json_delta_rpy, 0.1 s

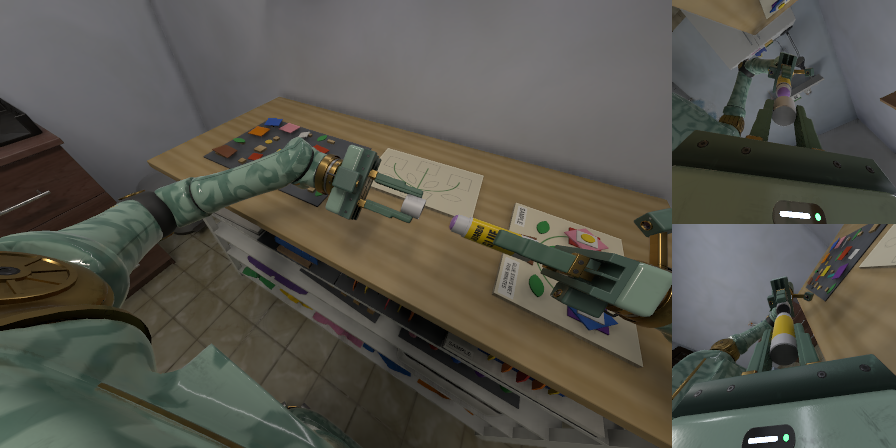R 476 -51 173, 1 100 -1, 71 -1 -70, 29. L 476 77 172, 0 -100 0, 71 0 71, 29. Base. Head 32 49. Camera 205 41 413, 56 35 -75, 52 -85 0

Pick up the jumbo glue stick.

{"right": {"position": {"x": 0.3, "y": -4.3, "z": -0.9}, "rotation": {"roll": -2.0, "pitch": -0.2, "yaw": 0.0}, "grip": 0.17}, "left": {"position": {"x": 1.2, "y": -4.0, "z": -3.1}, "rotation": {"roll": 2.3, "pitch": -0.2, "yaw": -0.3}, "grip": 0.00}}
